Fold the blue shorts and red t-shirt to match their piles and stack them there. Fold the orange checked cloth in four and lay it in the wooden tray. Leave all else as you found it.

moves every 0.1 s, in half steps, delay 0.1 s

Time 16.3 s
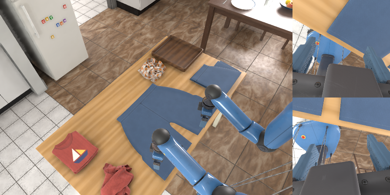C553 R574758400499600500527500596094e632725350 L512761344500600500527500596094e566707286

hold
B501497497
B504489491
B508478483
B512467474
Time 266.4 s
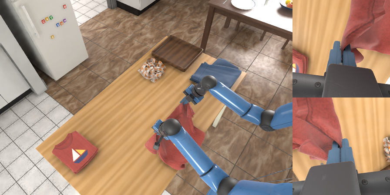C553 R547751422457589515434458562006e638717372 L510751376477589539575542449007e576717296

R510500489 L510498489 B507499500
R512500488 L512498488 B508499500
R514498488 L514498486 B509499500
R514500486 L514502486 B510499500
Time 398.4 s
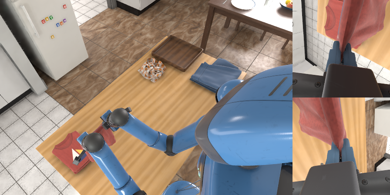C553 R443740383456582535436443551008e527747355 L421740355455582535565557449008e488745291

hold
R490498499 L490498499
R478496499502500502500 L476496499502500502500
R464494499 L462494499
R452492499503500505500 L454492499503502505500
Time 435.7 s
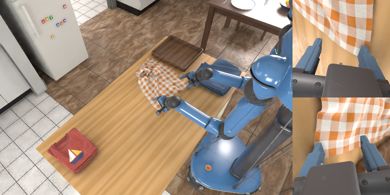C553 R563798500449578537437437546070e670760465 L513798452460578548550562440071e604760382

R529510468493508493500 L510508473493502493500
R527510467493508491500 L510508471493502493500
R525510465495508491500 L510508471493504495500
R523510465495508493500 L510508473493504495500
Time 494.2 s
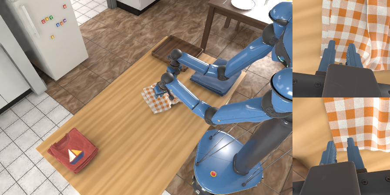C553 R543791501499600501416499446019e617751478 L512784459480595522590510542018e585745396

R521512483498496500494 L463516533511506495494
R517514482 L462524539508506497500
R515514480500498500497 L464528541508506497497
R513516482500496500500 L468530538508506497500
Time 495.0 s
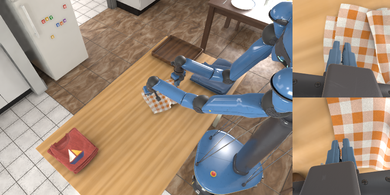C553 R549799494499600500418499442008e625755474 L498797474487593535594500535008e569730405

R500526500500500500503 L499528504500500500503
R500514500500500500503 L502514502500500500503
R500504498500500500503 L500504500500500500503
R500500498500500500503 L500500498500500500503
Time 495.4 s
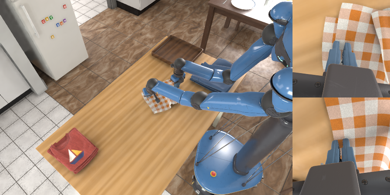C553 R549804494499600500418499442009e626755474 L498802475487593535594500535011e566725407

R500498500500500500497 L500498498500500500497
hold
hold
hold
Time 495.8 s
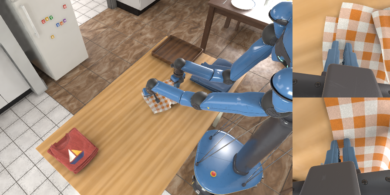C553 R549804494500600500418499442011e626755474 L498802474487593535594500535008e566725407

hold
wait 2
R500502500 L500500500
R500506500 L500502500
R502508500 L500504500
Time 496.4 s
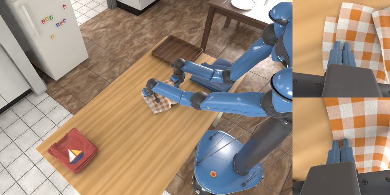C553 R549804494500600500418499442007e626755474 L498802474487593535594500535006e566725407

R502508500 L502504500
R500508500
R500508500 L500502500
L498504500
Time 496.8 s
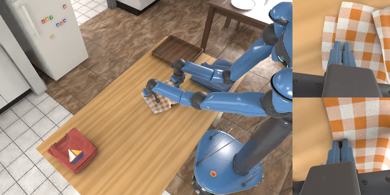C553 R549805494499600500418499442007e626755474 L498803474487593535594500535006e566725407

R500508500 L498504502
R502508498 L498506500500500500500
R506508499500502500500 L496506497
R512508498500504500500 L495504491
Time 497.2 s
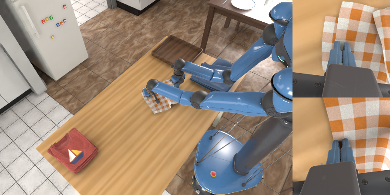C553 R549805494499600500418499442007e626755474 L498804475487593535594500535006e565724407

R521508497500504498500 L494504487500498500500
R525508497500506498500 L492506487
R525508497500508498500 L492506487
R523508497500506498500 L492508487500498500500
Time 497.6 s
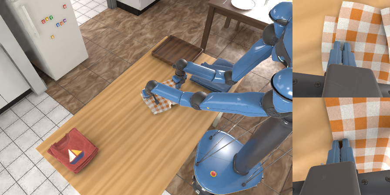C553 R552805494499600500416499445007e629756473 L496804472486592536594500535006e565725406

R523508497498506498500 L492508487
R523510497498506498500 L492508485498498500500
R520510499500506498500 L492508485
R523510497500508498500 L492508485
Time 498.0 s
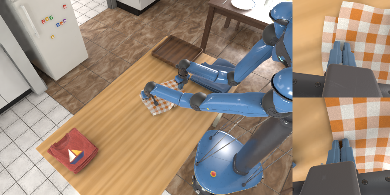C553 R556805493499600500414499449007e633757472 L494804470486592536593500536006e564725405

R525510497500508498500 L492508485498498500500
R525510497501506496500 L492508485
R523510497499506496500 L490508484500498498500
R523510497498506498500 L490508484
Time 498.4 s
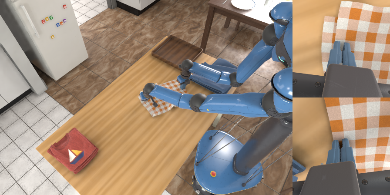C553 R561805493499600501411499454007e637758471 L492804467485592535593501537006e564725404

R523510497500506498500 L492508485498498500500
R521510497500506498500 L494508487
R516510498 L495508489
R512510498498502498500 L497508492
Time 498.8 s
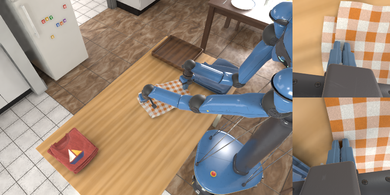C553 R565805492499600501409499458007e641759470 L490804464485592535592500539006e563725402

R508510499
R506510499501502496500
hold
hold
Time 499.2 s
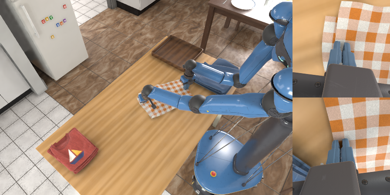C553 R566805492499600500409499459007e642759470 L490804464485592535592500539006e563726402

hold
L497506495
L495506493
L493506493
R504508501 L491506493
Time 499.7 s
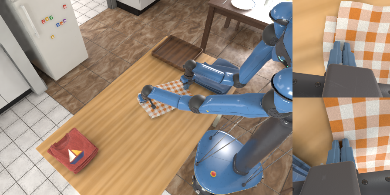C553 R566805492499600500409499459007e642759470 L490804463485592535592500539006e562725402

L489506492
L489506490
R504510499 L489506490
L489506492
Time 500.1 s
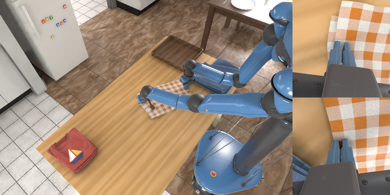C553 R566805492499600500409499459007e642759470 L488804462485592535592500539006e560723402

L491506493
L493504493
hold
hold
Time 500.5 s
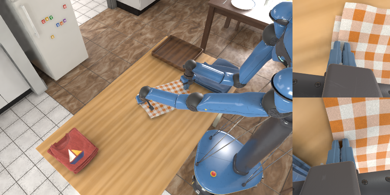C553 R566805492499600500409499459007e642759470 L486804461485592535592500539006e558721402

R504508501
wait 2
R504492499 L500488498
R502476500498500498506 L503472494500500500506
R493464503 L514464490498498500500
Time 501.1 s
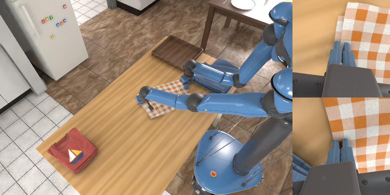C553 R566804492500600500409500459007e642759470 L486803460485593535592500539006e560723401

R487462506500500498514 L529466484496498499514
R472466512 L546470476490500497500
R455472518500498500510 L561476470487500494511
R445478520 L571482468485498492500
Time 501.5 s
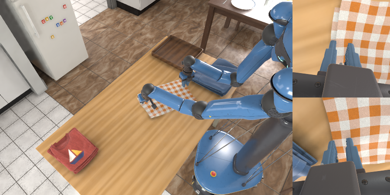C553 R563797494501600500409501459021e636758472 L492795457486594531592501539020e568734397

R438482521500498500509 L578488467481498491509
R439486518 L577490469481498491500
R442490512500500500507 L576494475483498492508
R445496502 L571500482485498494500
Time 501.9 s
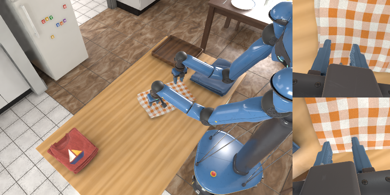C553 R549793498501600500409501458040e623754476 L508792449491598519591501541039e579743393

R448502495500498500507 L568504490487498494507
R445508486 L567510497487498492500
R443514478502498502507 L568516504487498492507
R440520469 L569522510489498494500
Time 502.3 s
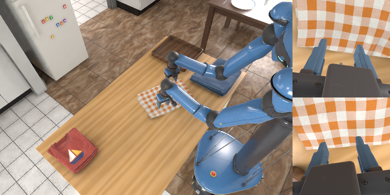C553 R537793497502600499410501457054e612748477 L524792446495600508590501543054e588748392

R441522463500498502504 L567524514491498495503
R452518467 L557520512493498495500
R467516475 L539516510494498497500
R482510485 L519510507
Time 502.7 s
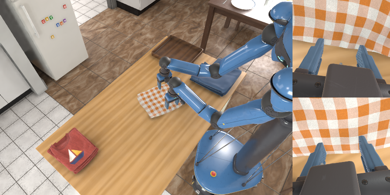C553 R525798490501600500410501456065e602743476 L538797449499600501590501544064e594751392

hold
L502500500
hold
L500500500
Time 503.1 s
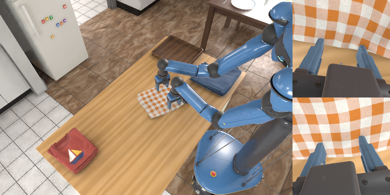C553 R522799488501600500410501456065e601741475 L540798450499600499590501544064e595751392

R500508502 L500508500
R498516502 L500518500500502498500
R498518502 L502522500
R498518500 L502520500502500498500
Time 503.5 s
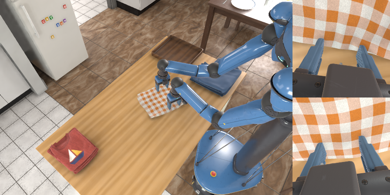C553 R522801489501600500410500456065e600741475 L541801450500600499590500544064e595751392

R500512500 L502512500
hold
hold
R500498500
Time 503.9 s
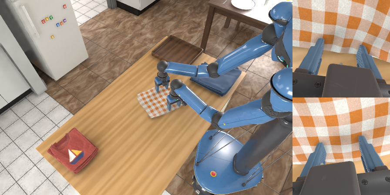C553 R522804489501600500410500456065e600741475 L541803450501600500590499544064e595751392

R500500500 L500500500
R500504500 L500504500
R500508500
R500508500 L500504500
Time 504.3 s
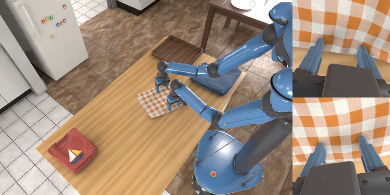C553 R522804489501600500410500456065e600741475 L541804450501600500590499544064e595751392

R500510500
R500510500 L500502500
R502512500500500500495 L500504500500500500495
hold
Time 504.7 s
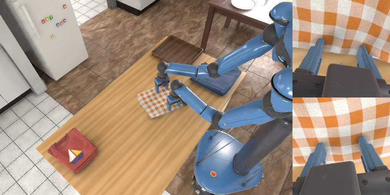C553 R522805489500600500410500456065e600741475 L541804450500600501590499544064e595751392

R502512500500500498495 L498504500
L498504500
L500506500
hold
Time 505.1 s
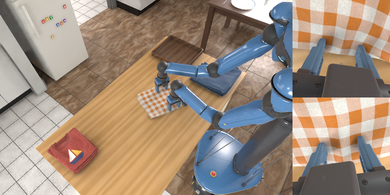C553 R521805489500600500410500456060e600741475 L541805450500600501590499544059e595751392

R504512501500500498495 L500504500500500500496
hold
L500506502
hold
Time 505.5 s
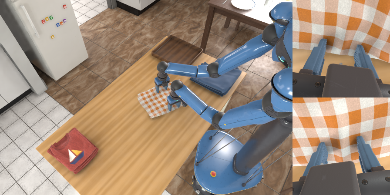C553 R521805489500600500410500456055e600741475 L541805450500600501590500544055e596751392

R502512500500500498496 L500506500498500500496
hold
R504512501500500498495 L498508500500500498495
hold
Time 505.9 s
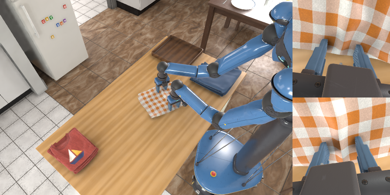C553 R521805489500600500410500456047e600741475 L541805450500600500590500544047e596751392

R504512501498500498495 L498506500500500500495
hold
R502512500500500498495 L500508500498500498496
hold
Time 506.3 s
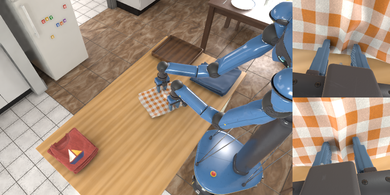C553 R522805489500600500410500456039e600741475 L541805450500600501590500544039e596751392

R502512500500500498495 L500506500500500500495
hold
R504514501500500498495 L500508500500500498495
hold
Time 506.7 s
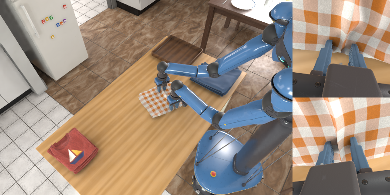C553 R521805489500600500410500456030e600741475 L541805450500600501590500544030e596751392

R504512501498500498495 L500508500498500500495
L500506500
R504514501500500498495 L500506500498500498496
hold
